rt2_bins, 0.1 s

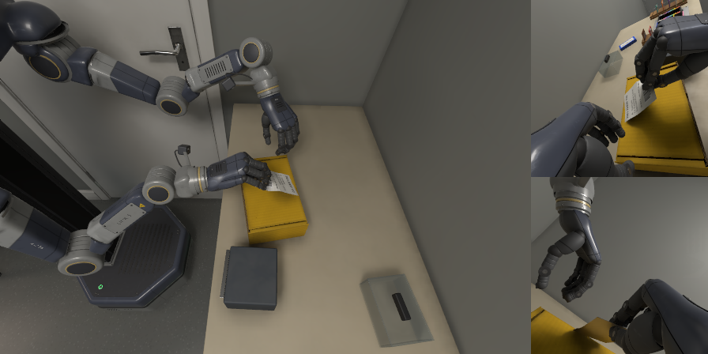R 634 -64 144, 79 14 -60, 59 10 80, 0, tips 15 39 124, 21 48 125, 5 52 125, -12 47 120, -28 49 109. L 664 50 131, -3 -8 -100, -61 79 -4, 34, tips 15 -23 124, 21 -72 125, 4 -72 125, -13 -72 122, -28 -74 109. Base. Camera 622 -420 615, 3 60 -80, 100 0 3

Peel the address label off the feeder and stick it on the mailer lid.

0 125 128 124 127 132 128 255 128 128 128 128 128 128 128 128 128 128 128 128 128 128 128 131 113 126 128 128 128 165 128 128 128 128 128 128 128 128 128 128 128 128 128 128 128 128 128 128
